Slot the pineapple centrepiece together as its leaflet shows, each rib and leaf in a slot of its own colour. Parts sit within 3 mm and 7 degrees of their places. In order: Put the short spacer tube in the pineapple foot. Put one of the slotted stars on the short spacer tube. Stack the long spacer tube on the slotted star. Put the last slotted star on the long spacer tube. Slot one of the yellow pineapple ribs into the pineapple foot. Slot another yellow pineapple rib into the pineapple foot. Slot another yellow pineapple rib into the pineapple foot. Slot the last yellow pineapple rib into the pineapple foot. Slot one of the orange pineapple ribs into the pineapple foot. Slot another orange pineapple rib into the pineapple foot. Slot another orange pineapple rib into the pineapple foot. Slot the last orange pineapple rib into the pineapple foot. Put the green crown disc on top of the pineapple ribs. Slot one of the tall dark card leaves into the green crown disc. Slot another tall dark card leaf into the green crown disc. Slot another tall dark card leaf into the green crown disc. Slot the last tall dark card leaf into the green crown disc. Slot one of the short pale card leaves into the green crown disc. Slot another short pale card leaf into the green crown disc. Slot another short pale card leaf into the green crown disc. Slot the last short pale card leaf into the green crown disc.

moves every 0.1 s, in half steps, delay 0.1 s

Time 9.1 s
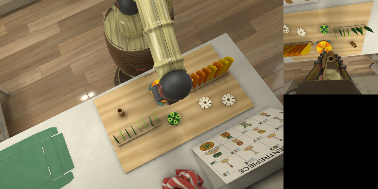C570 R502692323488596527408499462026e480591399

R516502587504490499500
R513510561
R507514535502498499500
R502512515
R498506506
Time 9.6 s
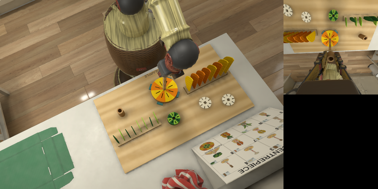C570 R506694343486595527410500456026e478588412

hold
hold
hold
R497508503
R497520503498500499500
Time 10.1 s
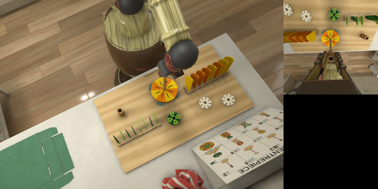C570 R506695343487595528410500456026e478588413

R497524503
R498520501
R497524503
R498532501
R498550501
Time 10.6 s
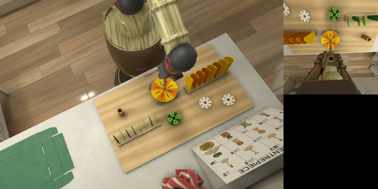C570 R506701343487595527410500456026e479589411

R498568501
R497578503
R498580501
R497580503
R497578503
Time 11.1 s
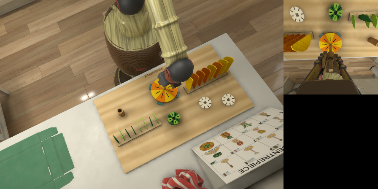C570 R506720343487595528410500456026e482593402

R497570503
R499558502
R499540502
R498526501
hold
